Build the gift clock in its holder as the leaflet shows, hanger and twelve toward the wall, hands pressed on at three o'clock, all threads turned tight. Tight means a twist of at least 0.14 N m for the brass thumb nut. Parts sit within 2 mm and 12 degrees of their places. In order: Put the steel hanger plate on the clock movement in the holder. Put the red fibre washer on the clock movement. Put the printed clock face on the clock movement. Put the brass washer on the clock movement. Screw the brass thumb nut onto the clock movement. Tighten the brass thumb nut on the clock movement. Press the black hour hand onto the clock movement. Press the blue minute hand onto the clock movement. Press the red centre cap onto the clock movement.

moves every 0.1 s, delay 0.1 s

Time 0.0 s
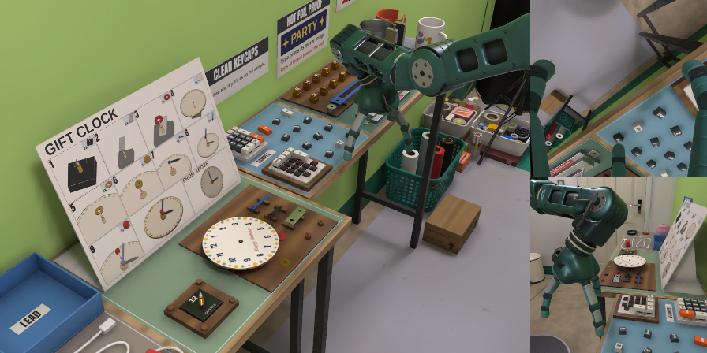C536 R561700552500600500405500530148t500416653i573542653m427542653e578629502

hold
Rt500508503i497498502m503498502
Rt500538510i483490507m517490507
Rt500571507i464479510m536479510
Rt500594490i452473508m548473508
Rt500583475i456475503m544475503
Rt500549477i472484499m528484499
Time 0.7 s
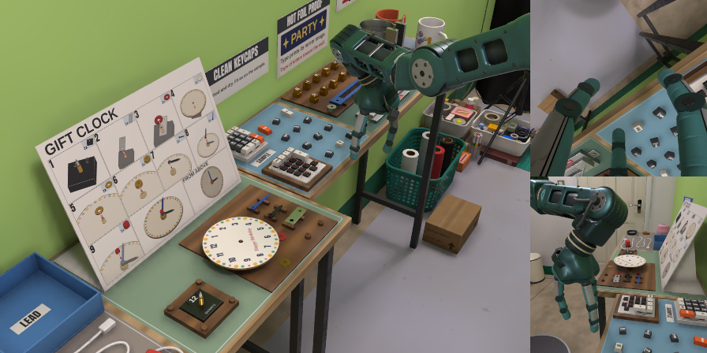C536 R561700552500600500405500530064t500481662i544526662m456526662e578629502

Rt500519488i493496500m507496500
Rt500505496i499499499m501499499
Rt500494504i496498492m504498492
Rt500480511i493496473m507496473
Rt500475512i498499456m502499456
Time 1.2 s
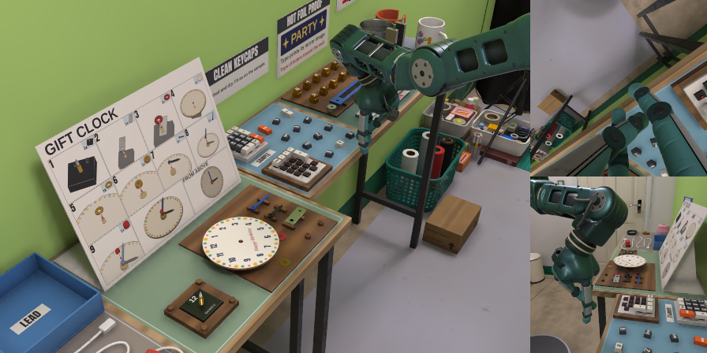C536 R561700552500600500404500530031t500530640i518511661m482511661e578629502

Rt500479509i504502460m496502460
Rt500484507
Ri503501491m497501491
Rt500494501i502501496m498501496
Rt500496501
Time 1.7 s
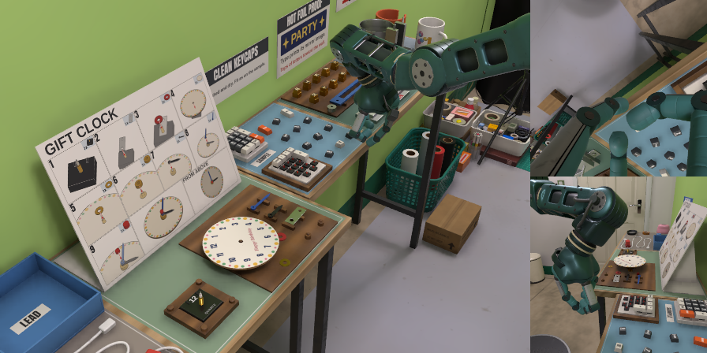C536 R561700552500600500404500530011t500504652i516509615m484509615e578629502

R507500502499495500500
R519500506499486501500
R533500508498476503500
R545498507497468503500
R553497501497463504500
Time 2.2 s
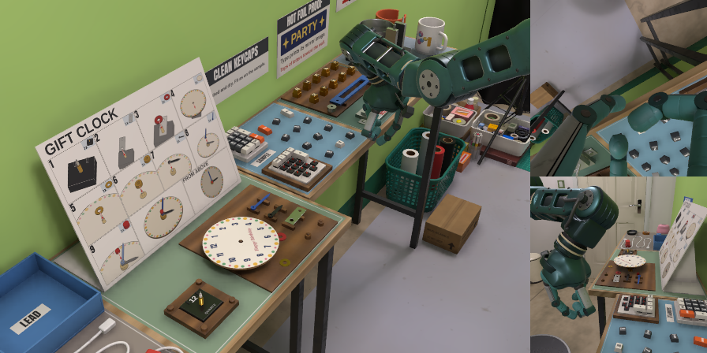C536 R569700554498600498401498511010t500500652i517510612m483510612e583635499

R557497493497460504500
R556496483497458505500
R552494476498458506500
R545494472499462506500
R537494472499467505500
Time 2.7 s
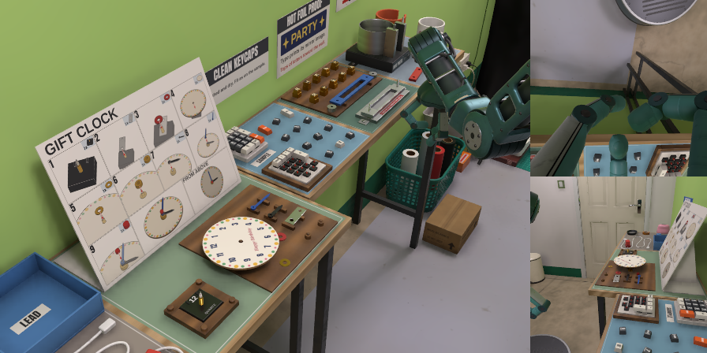C536 R597698548493599489419488442010t500500652i517510612m483510612e603653482

R526495478499475504500
R516497485499484503500
R507499492500492501500
R502500498500497500500
hold
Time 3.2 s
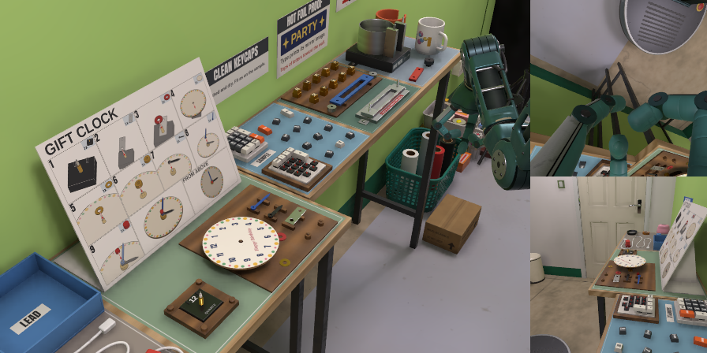C536 R610696538491599486449483416010t500500652i517510612m483510612e611659469

hold
hold
B501500503
B504500512
B509500524
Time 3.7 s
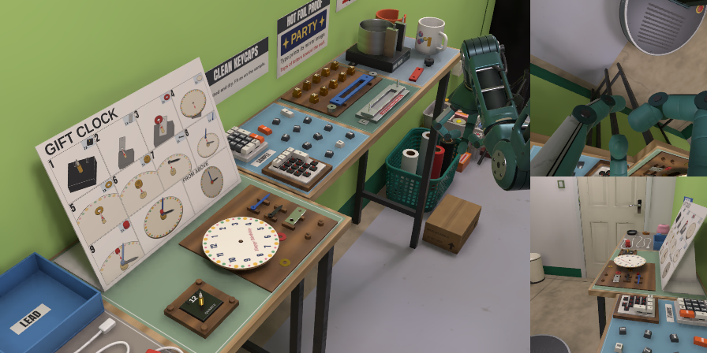C536 R609696538491599485450483415010t500500652i517510612m483510612e611659470

B513500536
B517501547
R497500499 B520501557
B523501564
B525502569
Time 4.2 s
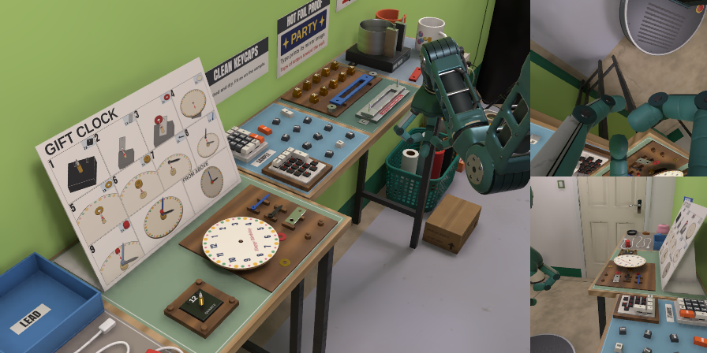C536 R584696534494599484464483408010t500500652i517510612m483510612e599659468

B527502575
B528502578
B529502578
B528502578
B527502575
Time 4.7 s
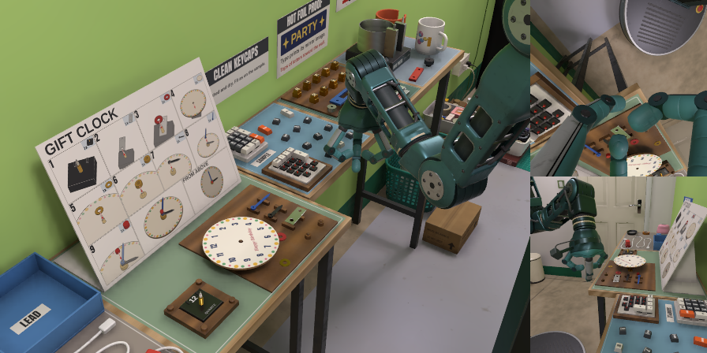C536 R544696519499599483491483402010t500500652i517510612m483510612e578659460

B526502571
B524502564
B520501556
B517501546
B513501536
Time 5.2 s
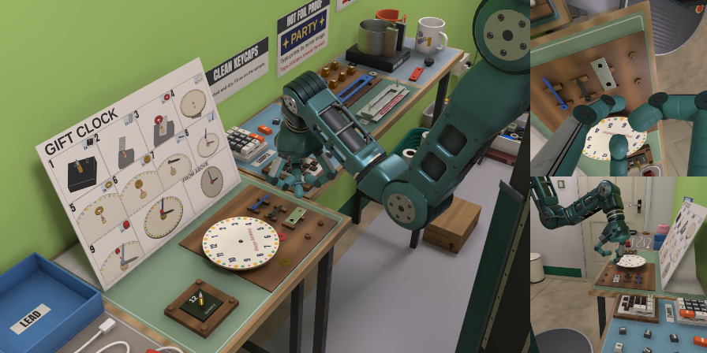C536 R515696497503599483515483403010t500500652i517510612m483510612e561659447

R502500501 B509501526
B505501514
R502500502
hold
hold
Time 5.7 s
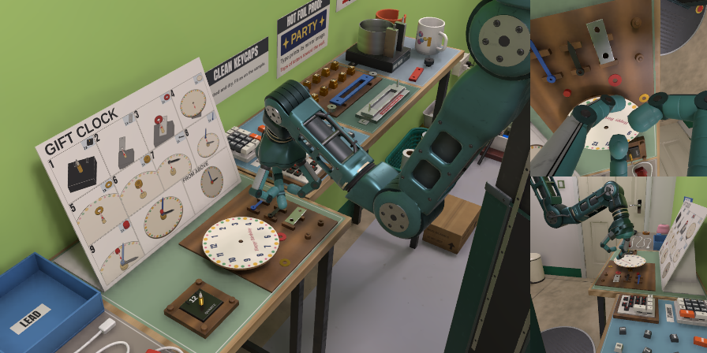C536 R508696491504599484521483404010t500500652i517510612m483510612e556659443

hold
hold
hold
R500498500 B500500500
R500491500e500491500
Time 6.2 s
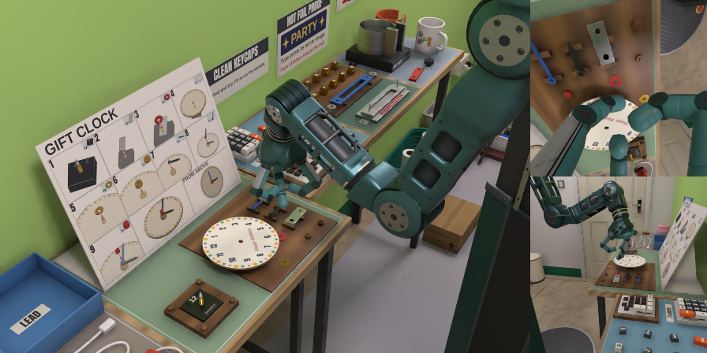C536 R508696491504599483521483404010t500500652i517510612m483510612e556659443

R500483500e500482500
R500479500e500478500
R501482500e501480500
R500488500e501486500
R500495500
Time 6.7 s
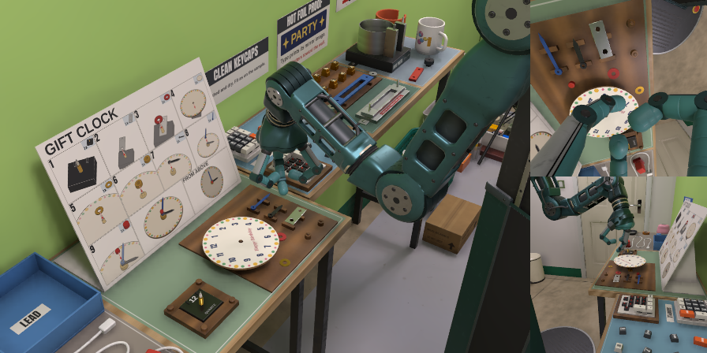C536 R508687491504599484521483404010t500500652i517510612m483510612e556651443

hold
hold
hold
R500508499
R499518498
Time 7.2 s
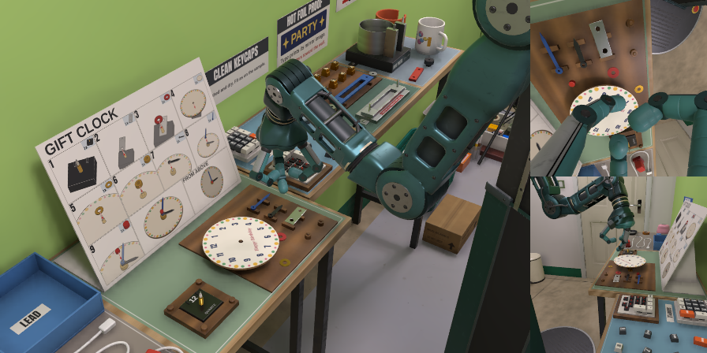C536 R508687491504599484521483404010t500500652i517510612m483510612e556649443

R499529498500499500500
R498534498
R499532498
R499525498500499501500
R499516499
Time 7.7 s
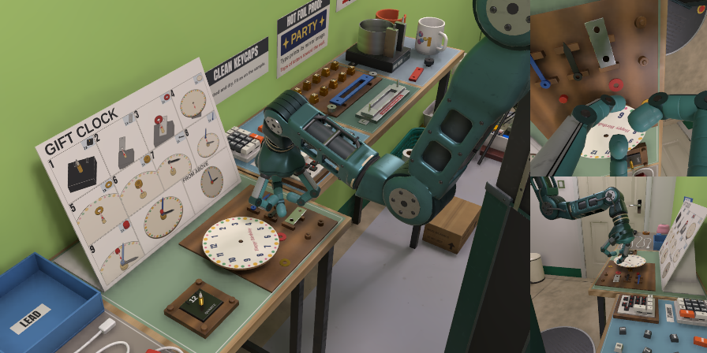C536 R508702490504598483522483404010t500500652i517510612m483510612e558650440

R500509500
R500504500
R500502500
hold
hold
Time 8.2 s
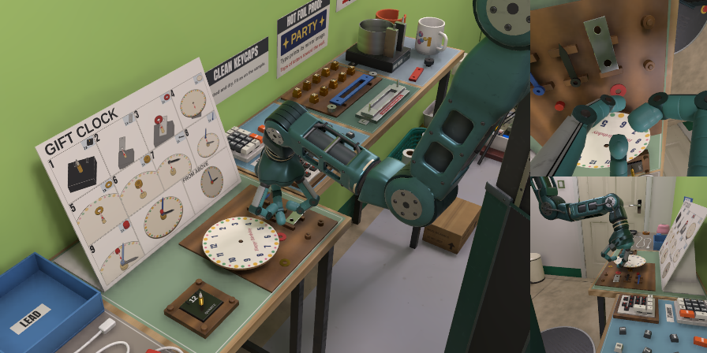C536 R507706490504599483523483404010t500500652i517510612m483510612e559651440

hold
R499505498
R499510497
R499512497
R498511497
R498509498
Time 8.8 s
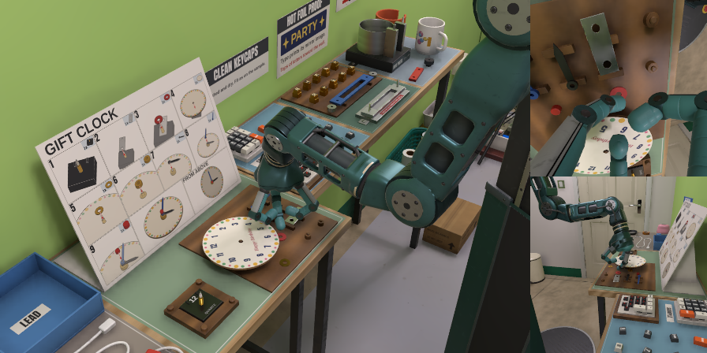C536 R507709489504599483523483404010t500500652i517510612m483510612e559651439

R499506499
R500505500
R501504500
R502503499
R503502498t500498501
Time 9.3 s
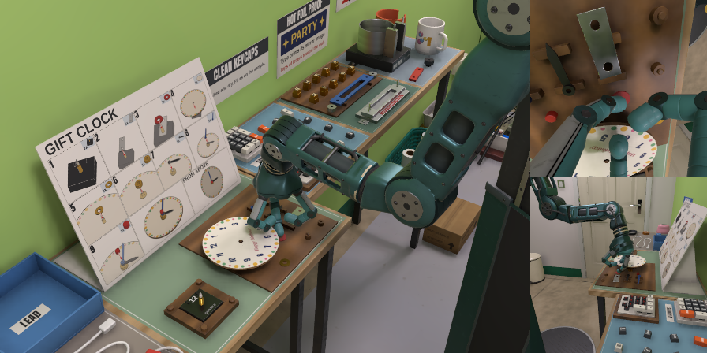C536 R506713489504599483523483404011t500502652i517510612m483510612e559651439

R504501497
R505501497t500496502
R506501495
R508501494t500496502
R510502493t500496502
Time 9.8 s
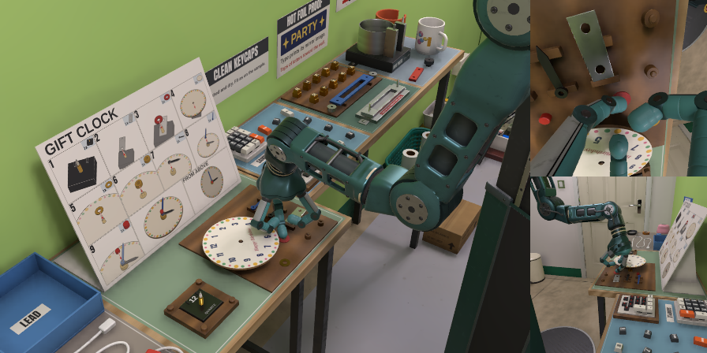C536 R508713488504599483523483404011t500502651i517510612m483510612e561651438

R512502492t500496502
R512502491t500495503
R512502491
R511502492
R509502494
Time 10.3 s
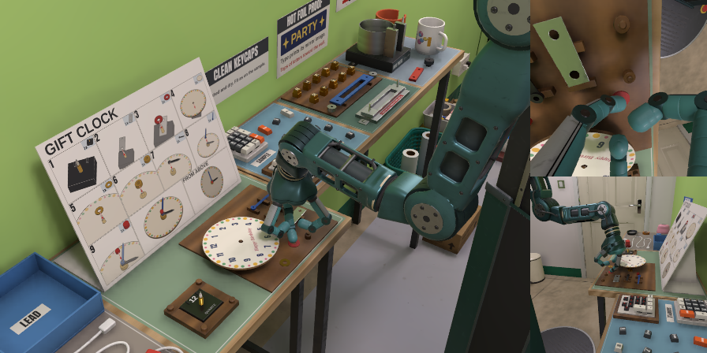C536 R514713484503599484523483404010t500501652i517510612m483510612e566653434

R506502495t500495503
R504502496
R503498498
R502494499
R500489500501500500500
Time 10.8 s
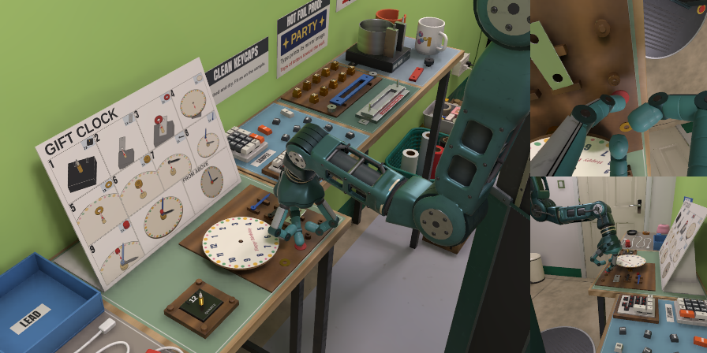C536 R517712482504599483523483404010t500499653i517510612m483510612e569653432

R500485500503500500500t500502499
R500483499507500502500t500503498
R500482498511500503500t500504498
R501485498510500502500
R501489499507500502500
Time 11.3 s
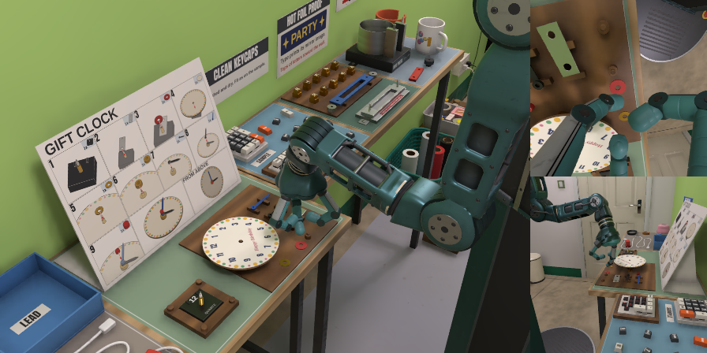C536 R516704482501600493523493403011t500499653i517510612m483510612e572653428

R500494500504500501500
hold
hold
hold
Rt500495502i501500504m499500504
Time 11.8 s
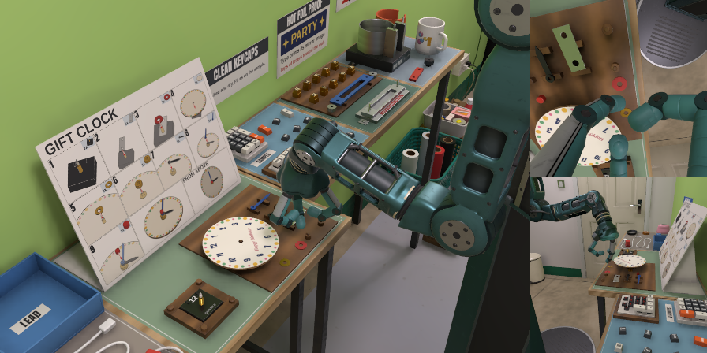C536 R517701482500600500524500403010t500500653i517510612m483510612e574654427

Rt500475507i508505521m492505521
Rt500446507i530517538m470517538
Rt500428500i544526536m456526536
Ri547527519m453527519
Rt500464492i531518504m469518504
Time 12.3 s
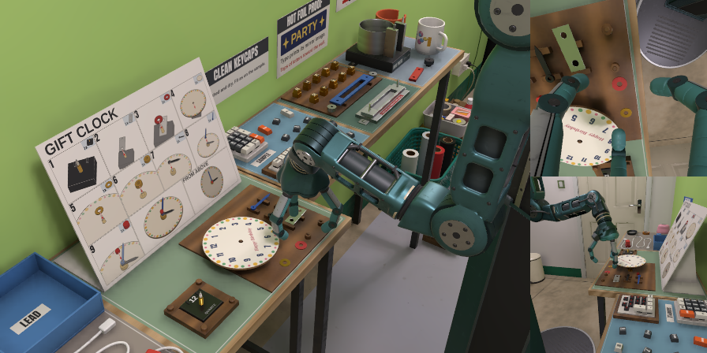C536 R517701482500600500523500403101t500439660i550529653m450529653e574654427

hold
Rt500493497i505503499m495503499
hold
R500501501500501500500t500505500i495497500m505497500
R500501504500503500500t500511500i490494500m510494500
R500501506500505500500t500512500i490494500m510494500
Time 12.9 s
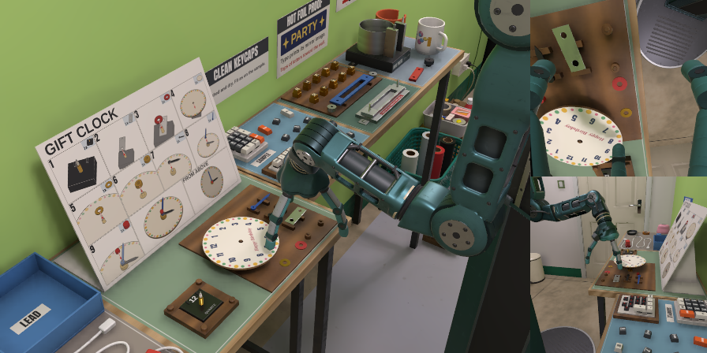C536 R517702482500600500523500403148t500417653i571541653m429541653e574654427

R500501506500505500500t500509499i491495499m509495499
R500502506500505500500t500506499i491495499m509495499
R500502507500506500500t500505500i490494500m510494500
R500502508500507500500t500505500i489494500m511494500
R500502510500508500500t500507500i489494500m511494500
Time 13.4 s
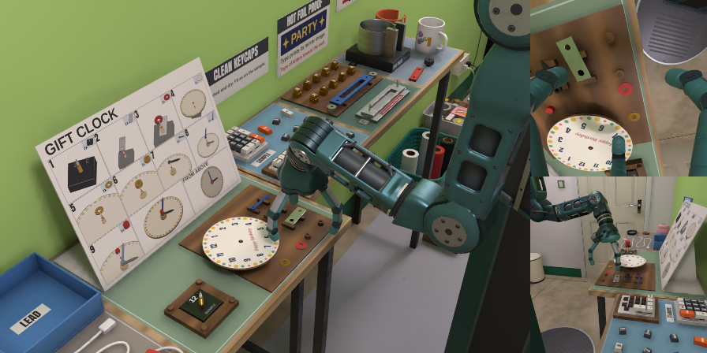C536 R517702485500600500514500401114t500432652i556532652m444532652e571653428

R500502511500509500500t500508500i490494500m510494500
R500502512500510500500t500509500i489494500m511494500
R500502513500510500500t500509500i489494496m511494496
R500503513500510500500t500509500i490494492m510494492
R500503513500511500500t500509500i490494487m510494487
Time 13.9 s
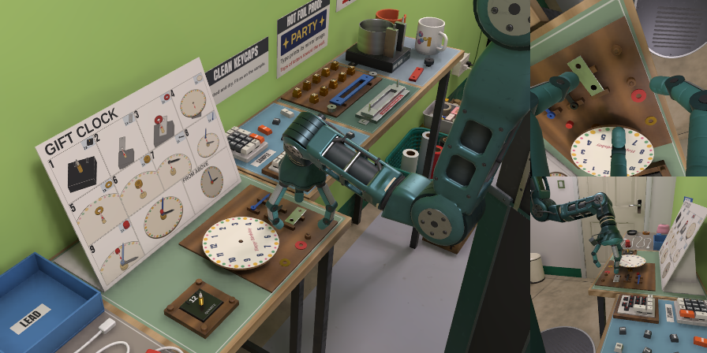C536 R517704491500600500497500400082t500443653i540523652m460523652e567653432

R500503513500511500500t500510500i490494488m510494488
R500502513500511500500t500512493i490494491m510494491
R500502513501511499500t500512489i491495496m509495496
R501503513501510499500t500511486i496498499m504498499
R500502511500509500500t500512490i496498500m504498500
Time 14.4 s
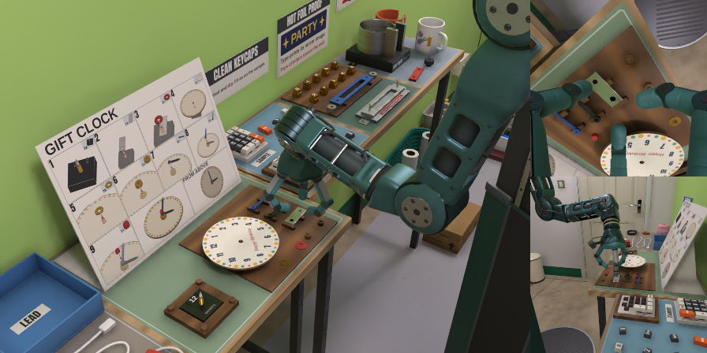C536 R517705498500600500476500403047t500461647i524514637m476514637e562652437

R500502508500507500500t500510494
R500501507500506500500t500508498
R501501506500505500500t500504500
R500501506500505500500t500499500i492495495m508495495
R500501505500504500500t500502500i500500499m500500499
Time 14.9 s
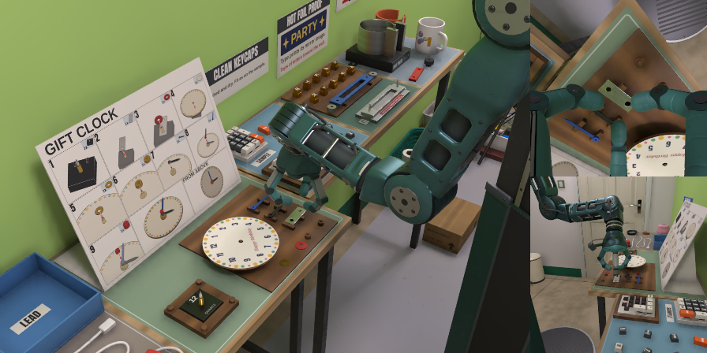C536 R517706503500600500464500407032t500474637i520512637m480512637e559650441

R500501504500503500500i501501500m499501500
R500501503500503500500
R500500502
R500500502500502500500
R500500502500502500500
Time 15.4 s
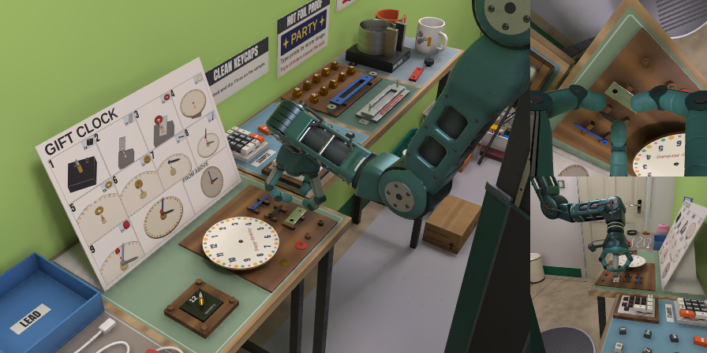C536 R517707505500600500458500409030t500476637i520512636m480512636e557650443

R500500502
R500500501500501500500
hold
hold
R500508499500503500500t500499500i501501501m499501501
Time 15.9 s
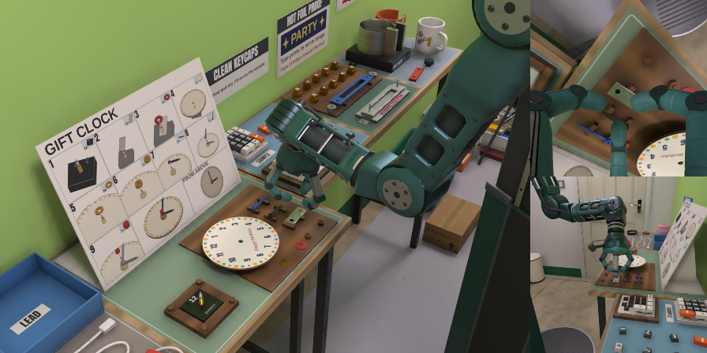C536 R517707506500600500456500410030t500476637i520512636m480512636e557649444

R501515499500506500500
R500517500500507500500
R500515500500506500500
R500511500
R500507500t500504500i497498500m503498500
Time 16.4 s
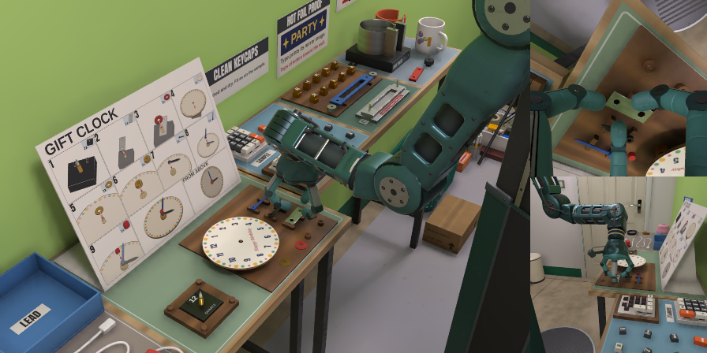C536 R517713506500600499448500415032t500475637i521512637m479512637e555649445

R500504500t500506500i495497500m505497500
hold
R500501500t500500499i499500500m501499499
Rt500500498i498499498m503498497
Rt500501498i498499498m504498496
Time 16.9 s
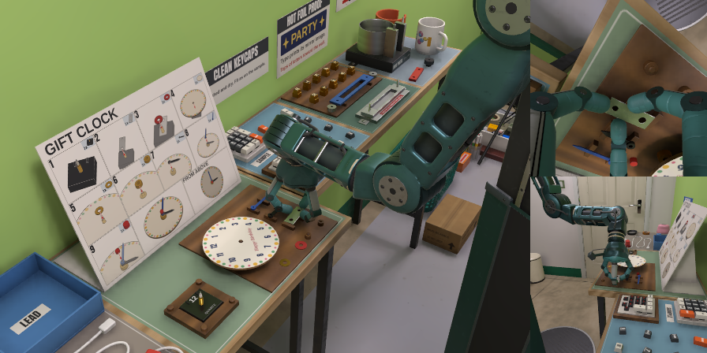C536 R517715506500600500448500415024t500481637i517510636m482511637e555648445

Rt500503498i497498498m505497497
Rt500502499
hold
hold
hold
R501497499
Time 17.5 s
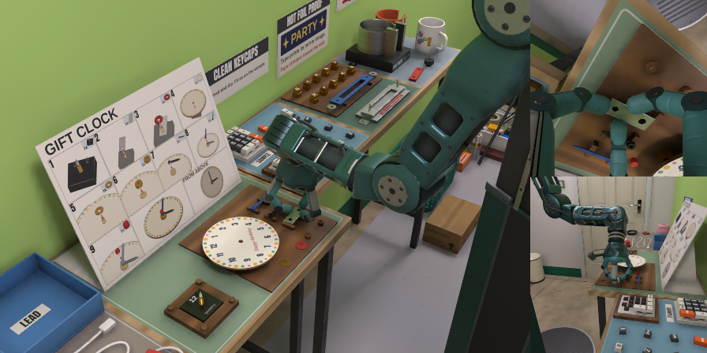C536 R517715506500600500448500415023t500481635i517510635m482510636e555648445

R501493499
R501489499
R500485500501499500500t500500501i499499499m503498498
R499478500500494500500
R496473497500487500500
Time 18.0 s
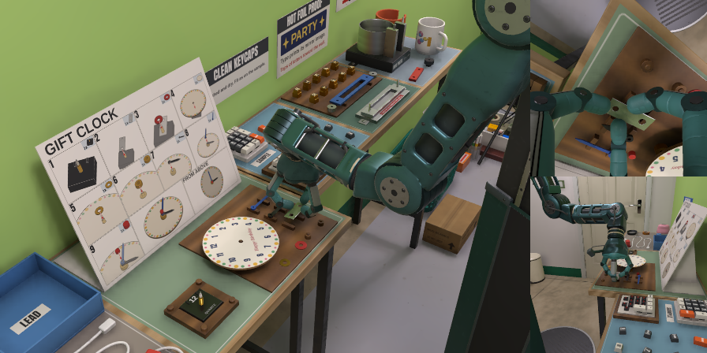C536 R518711505500600500448500415022t500481635i517510635m482510636e556649445

R488474484500481500500i499499500m502499499
R478479471500477500500
R471487463500476500500m502499499
R469495460500475500500
R468500459500475500500
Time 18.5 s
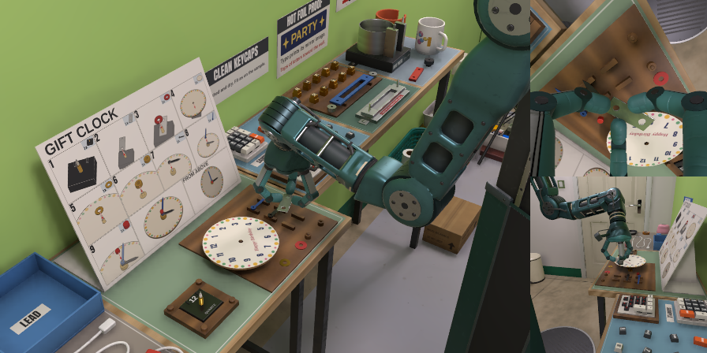C536 R509699495500600500480500402022t500481636i517510636m483510636e558651439

R469501459499476500500
R469500460499476501500
R469500460499475501500t500500499i498499499m502499499
R469500460500475500500m503498499
R468500459500476500500m502499499
